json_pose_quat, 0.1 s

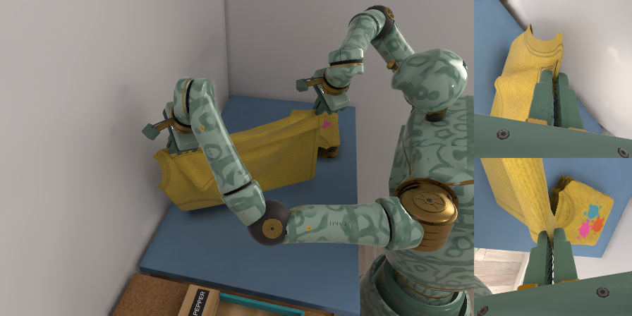R 418 -29 1100, 31 -39 -87, 67 -56 49, 4. L 691 295 1105, 51 -16 -84, 66 -56 50, 4. Base. Camera 234 827 1614, 36 -69 -63, -90 -44 -3
{"right": {"position": [0.418, -0.029, 1.100], "rotation": [0.251, 0.881, 0.397, 0.064], "gripper": 0.004}, "left": {"position": [0.691, 0.295, 1.105], "rotation": [0.193, 0.860, 0.428, 0.201], "gripper": 0.004}, "base": [0.000, 0.000, 0.000]}

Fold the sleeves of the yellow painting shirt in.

{"right": {"position": [0.441, -0.037, 1.113], "rotation": [0.271, 0.857, 0.430, 0.087], "gripper": 0.000}, "left": {"position": [0.689, 0.307, 1.119], "rotation": [0.203, 0.834, 0.464, 0.220], "gripper": 0.000}}
